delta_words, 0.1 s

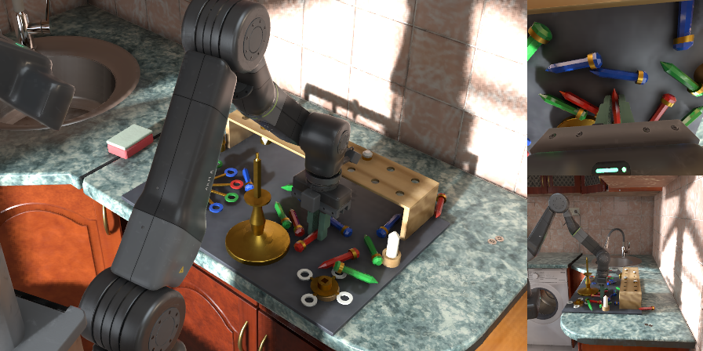R 109 972 1110, -3 100 -4, 76 0 -65, 13. Base. Camera 996, 0 60 80, 100 0 0

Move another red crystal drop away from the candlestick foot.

R up 1 close 13 B500500500
